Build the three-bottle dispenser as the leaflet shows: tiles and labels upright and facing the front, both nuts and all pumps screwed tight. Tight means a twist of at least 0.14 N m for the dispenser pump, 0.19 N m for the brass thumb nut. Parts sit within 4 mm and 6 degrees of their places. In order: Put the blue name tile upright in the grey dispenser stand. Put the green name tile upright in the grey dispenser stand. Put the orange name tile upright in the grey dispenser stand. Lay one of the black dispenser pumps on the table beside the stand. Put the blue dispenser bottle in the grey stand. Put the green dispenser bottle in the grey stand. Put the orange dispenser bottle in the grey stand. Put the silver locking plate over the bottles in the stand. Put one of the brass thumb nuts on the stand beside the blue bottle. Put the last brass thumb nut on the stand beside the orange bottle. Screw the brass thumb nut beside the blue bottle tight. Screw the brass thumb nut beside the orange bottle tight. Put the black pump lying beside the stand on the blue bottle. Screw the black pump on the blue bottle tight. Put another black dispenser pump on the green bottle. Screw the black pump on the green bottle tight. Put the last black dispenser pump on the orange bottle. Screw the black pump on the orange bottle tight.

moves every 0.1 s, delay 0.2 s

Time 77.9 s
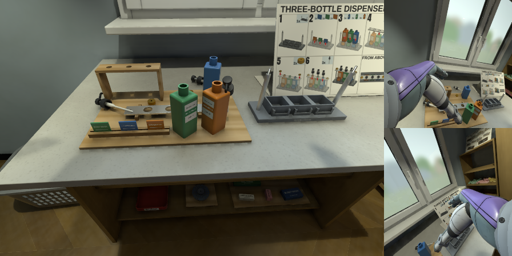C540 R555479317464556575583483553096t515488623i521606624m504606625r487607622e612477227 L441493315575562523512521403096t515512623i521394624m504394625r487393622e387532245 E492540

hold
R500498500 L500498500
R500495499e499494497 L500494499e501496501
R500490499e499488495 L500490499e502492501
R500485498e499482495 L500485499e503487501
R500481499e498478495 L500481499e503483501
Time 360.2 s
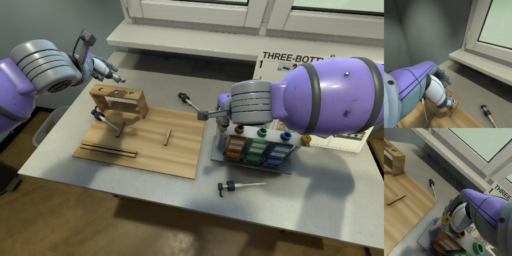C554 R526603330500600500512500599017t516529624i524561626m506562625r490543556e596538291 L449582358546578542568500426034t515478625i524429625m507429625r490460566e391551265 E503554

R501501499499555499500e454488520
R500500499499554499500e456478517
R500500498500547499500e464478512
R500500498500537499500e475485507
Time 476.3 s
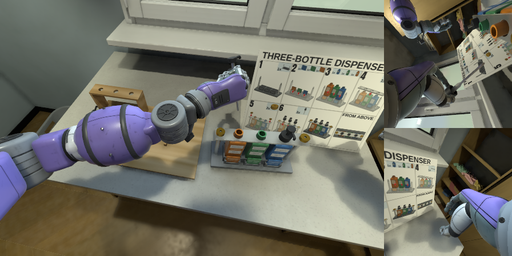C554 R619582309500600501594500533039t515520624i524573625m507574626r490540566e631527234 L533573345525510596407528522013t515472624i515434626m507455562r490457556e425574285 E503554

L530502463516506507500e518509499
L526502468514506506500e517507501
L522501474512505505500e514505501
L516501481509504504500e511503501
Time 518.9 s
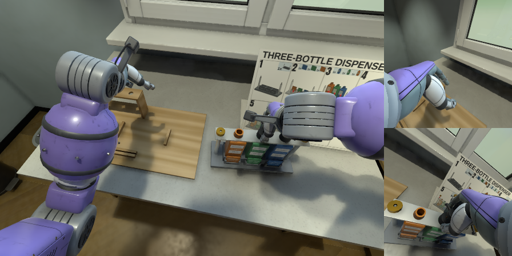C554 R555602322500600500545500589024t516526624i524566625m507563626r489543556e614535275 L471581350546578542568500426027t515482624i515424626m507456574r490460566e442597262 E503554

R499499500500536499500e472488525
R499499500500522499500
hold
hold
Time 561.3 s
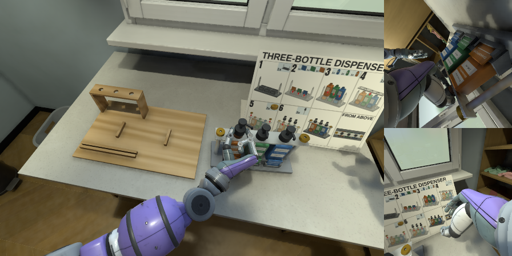C554 R620582309458578546574500568039t514520624i523574625m507574626r490540566e624537195 L539603322509480598400499509015t514475624i515435625m507455563r490457556e445603242 E503554

L500501501
L499502501
L499502500
hold
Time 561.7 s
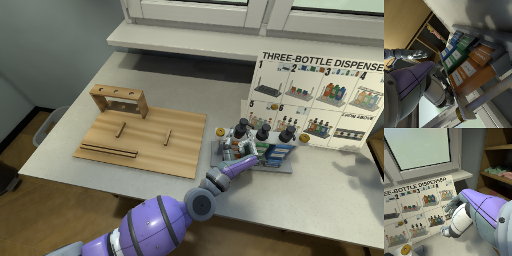C554 R620582309458578546574500568039t514520624i523574625m507574626r490540566e624537195 L539604322509480598400499509015t513475624i515435625m507455563r490457555e445603242 E503554

Lt504482495i503517495
hold
hold
L500501499501500500500t502491498i501509498
Lt499500500i499500500
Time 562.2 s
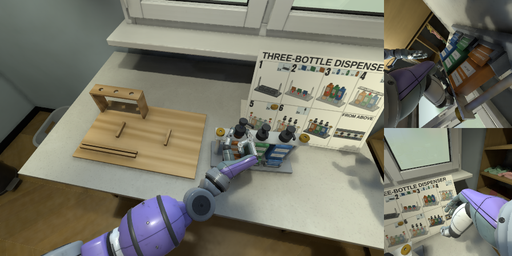C554 R620582309458578546574500568039t514520624i523574625m507574626r490540566e624537195 L539604322509480598400499509015t512475624i515435626m507455563r490457555e445603243 E503554

Lt500501500i500499500
L500500500499500500500t500501500i500499500
L500500500500500500500t500502500i500498500
Lt500503500i500498500
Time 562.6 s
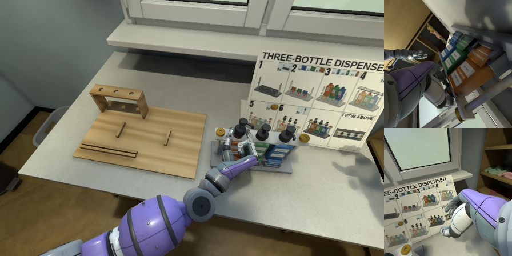C554 R620582309458578546574500568039t514520624i523574625m507574626r490540566e624537195 L539604322509479597400499509018t512477624i515434626m507455563r490457555e445603243 E503554

L500499497t502507500i500492500m500501504r500502504
L499497493499500500500t502504500m500501506r500503506
L499495486t502502500m499500506r500502508
L498494480t502499500m499500506
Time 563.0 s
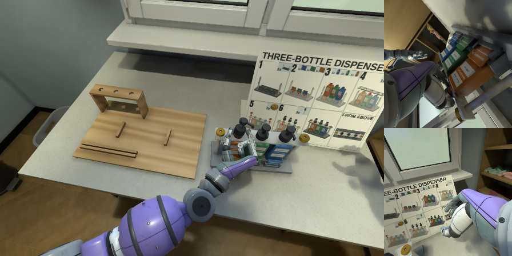C554 R620582309458578546574500568039t514520624i523574625m507574626r490540566e624537195 L539604322509479597400499509023t512480624i515430626m507455564r490457556e445603243 E503554

L498493477m500501505r500500504
L498493479m500500502
L499495484m500500502r500500502
L499497489
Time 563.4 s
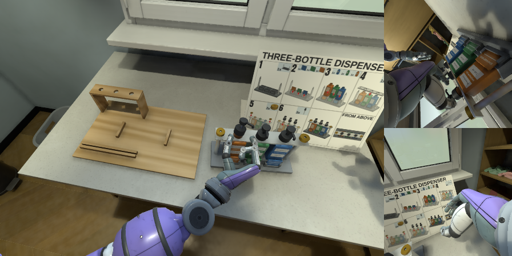C554 R620582309458578546574500568039t514520624i523574625m507574626r490540566e624537195 L538602314509480598400499509026t515482624i515425626m506456572r490459564e443604235 E503554

L499498495
hold
hold
hold
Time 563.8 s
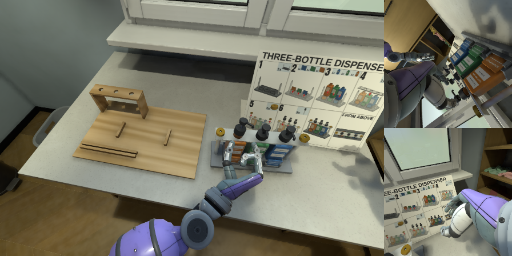C554 R620582309458578546574500568039t514520624i523574625m507574626r490540566e624537195 L538600309509480598400499509026t515481624i515425626m506456574r490459566e443604231 E503554

L498498501499499497500
L495495503497497493500
L491490506493495488500
L487486509491493482500
L484482512489492477500
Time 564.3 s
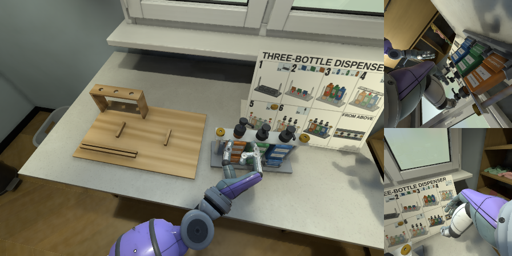C554 R620582309458578546574500568039t514520624i523574625m507574626r490540566e624537195 L537599310506482598400504507026t515481624i515425626m506456574r490459566e442604231 E503554

L481479514487490474500
L479478514486489473500
R499500500 L479479514486489472500
R494500501500499499500 L479480514487490472500
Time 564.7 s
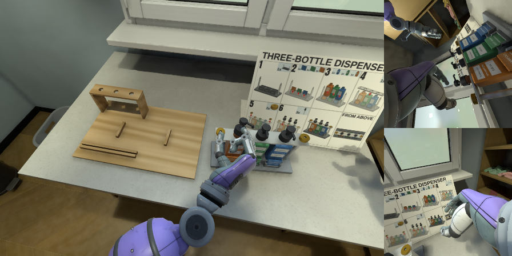C554 R620582309458578546574500568039t514520624i523574625m507574626r490540566e624537195 L529592315492498600406535493026t515481624i515425626m506456574r490459566e445604228 E503554

R487500503499496497500 L477481515487489472500e512501502
R476501506497493494500e504501510 L476485516486489473500e504501514
R465502508496490492500e507500517 L475489518486489473500e501501519
R454502510495486490500e510496525 L473493519486489472500e497500523
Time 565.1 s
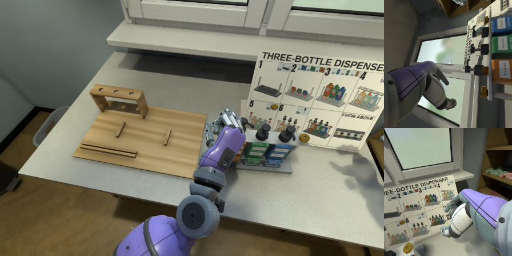C554 R617582310458579545572499569039t514520624i523574625m507574626r490540566e624537196 L519585321481524595431565470026t515481624i515425626m506456574r490459566e451605225 E503554

R448503511495484489500 L472495518486489472500e493499527
R445503512495484488500 L471496519486489472500e490497531
R444503512495484487500 L471497519486489473500e488495532
R444503513495484487500 L471498519486489473500e492495526
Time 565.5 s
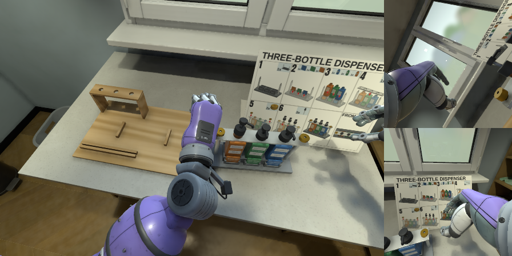C554 R599583313463587532557494582039t514520624i523574625m507574626r490540566e628536206 L508582328483551584468578446026t515481624i515424626m506456574r490459566e449605235 E503554

R445503513494484488500 L471498519486490473500e495496521
R444503512494483488500 L470498519486490472500e496496519
R444503511495484488500 L470498519486490473500e499496516
R443503511495484488500 L470498519486489473500e496494518
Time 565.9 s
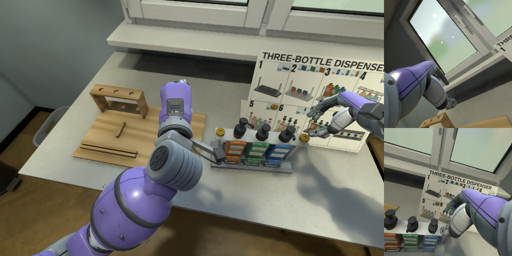C554 R575585318474595518535492593039t514520624i523574625m507574626r490540566e631528232 L496582335496572570509570429026t515481624i515424626m506456574r490459566e445603247 E503554

R445503510494484488500 L470499519486489473500e497494518
R450503509495485489500 L469500519486489473500e495494518
R459502508496488491500 L471500518487490474500e493493518
R470502505497491494500 L473499516488491476500e497494515
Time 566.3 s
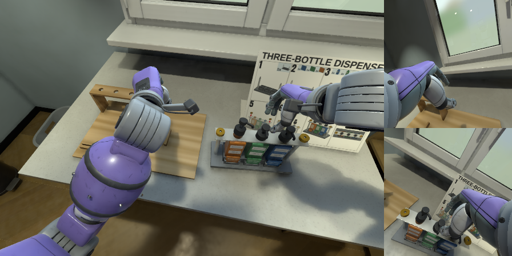C554 R552587322489599505511496599039t514520624i523574625m507574626r490540566e621519264 L484582343519582555545543421026t515481624i515424626m506456574r490459566e444600254 E503554

R480501504498494496500 L477499513490492479500e502496511
R491500502 L484500509492494485500e500496509
R498500500 L491500506495496491500e496496507
L495500503
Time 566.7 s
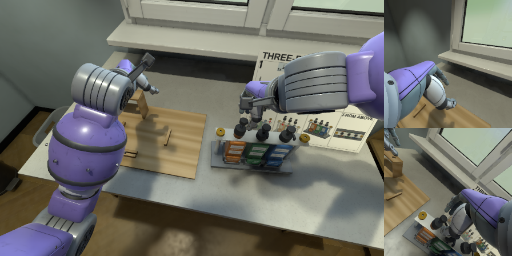C554 R539587324500600500496500600039t514520624i523574625m507574626r490540566e610514279 L473582349542579544564509424026t515481624i515424626m506456574r490459566e443598260 E503554

hold
L500500500
hold
R500501500t501499501i500502500m500502500
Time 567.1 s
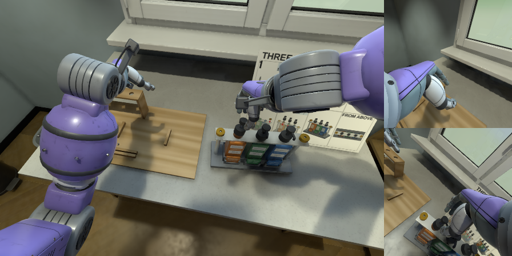C554 R538587324500600500496500600039t514520624i523574625m507574626r490540566e609514280 L471582351547578542567500426026t515481624i515424626m506456574r490459566e442597262 E503554

R500508500
R500517500t501499500
R500522500
R500523500501500500500
R500520500
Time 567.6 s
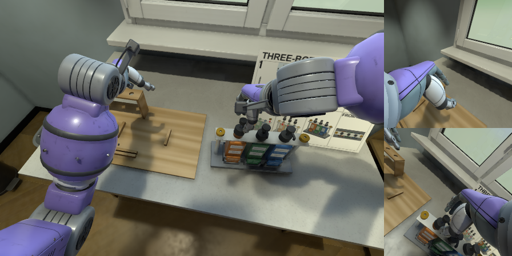C554 R538591324500600500496500600042t515519625i523575625m507575626r490540566e609516281 L471582351546578543567500426026t515481624i515424626m506456574r490459566e442597262 E503554

R500515500
R500509500
hold
hold
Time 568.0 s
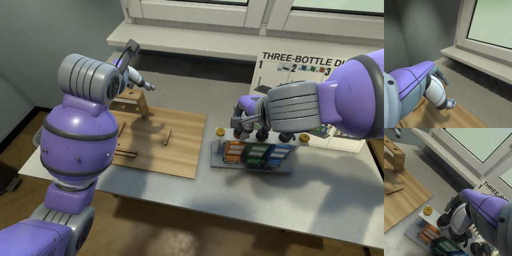C554 R538599324500600500496500600042t515518624i523575625m507576626r490540566e608522282 L471582351546578543567500426026t515481624i515424626m506456574r490459566e442597262 E503554

hold
Rt500505500i500495500m500494500
hold
Ri500495500m500494500
Rt500504500i500495500m500494500
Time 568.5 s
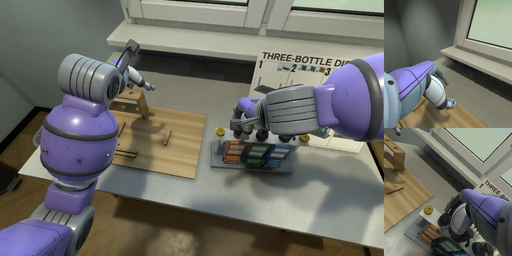C554 R538600324500600501496499600037t515521624i523573625m507573626r490540566e608522282 L471582351546578543567500426026t515481624i515424626m506456574r490459566e442597262 E503554

Ri500495500m500494500
Rt500503500i500495500m500494500
Rt500499500i500495500m500499499
Rt500504500i500499500m500497499
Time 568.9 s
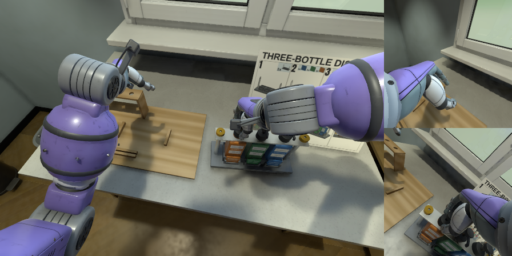C554 R538600324500600501496499600028t515524624i524567625m507566626r490540566e608522282 L471582351546578543567500426026t515481624i515424626m506456574r490459566e442597262 E503554

Rt500510498i500497499m499495498r500500498
Rt501516496i499495498m499493497r500500497
Rt501512497i499495498m500494498r500500497
R500498500i499494499m500493498r500500497
R500497500t501511498r500500497
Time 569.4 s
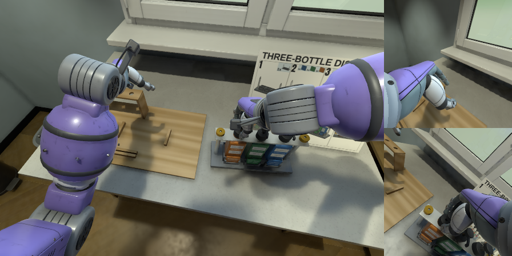C554 R538600324500600501496499600025t515526624i524566625m506565625r490540564e608522282 L471582351546578543567500426026t515481624i515424626m506456574r490459566e442597262 E503554

R500496500r500500497
R500497499
R499499499t501513497i499493498m500492497r500501497
Rt500505499i500498499m500496499
